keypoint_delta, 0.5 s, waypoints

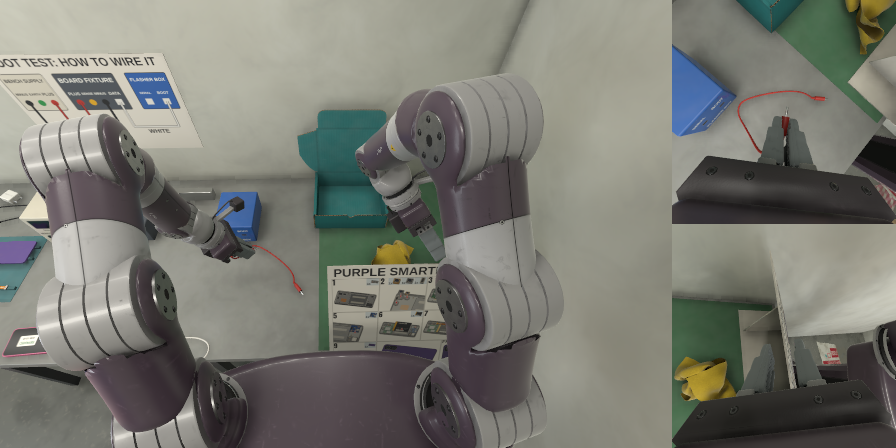R 201 547 331, 57 71 -41, 2 -51 -86, 30. L -225 694 412, 36 91 22, 54 -1 -84, 9. Base. Head -3 54. Camera 845, 0 81 58, 100 0 0

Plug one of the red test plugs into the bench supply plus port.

R502500501498500499497501499 L488470489454501557448501523 B500499500 E501500
